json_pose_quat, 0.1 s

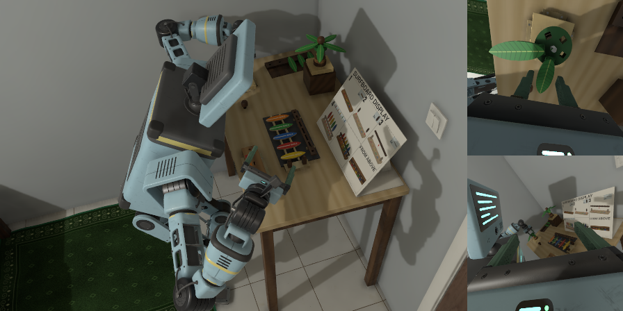R 361 -278 436, 33 94 -7, 86 -33 -39, 110. L 238 546 126, 2 -2 -100, 97 25 1, 44. Base. Camera 373 -1097 1379, -10 66 -74, 99 4 -10
{"right": {"position": [0.361, -0.278, 0.436], "rotation": [0.499, -0.668, -0.297, -0.465], "gripper": 0.110}, "left": {"position": [0.238, 0.546, 0.126], "rotation": [0.014, 0.611, 0.792, -0.002], "gripper": 0.044}, "base": [0.000, 0.000, 0.000]}

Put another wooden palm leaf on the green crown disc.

{"right": {"rotation": [0.499, -0.669, -0.296, -0.464]}, "left": {"position": [0.239, 0.547, 0.139]}}
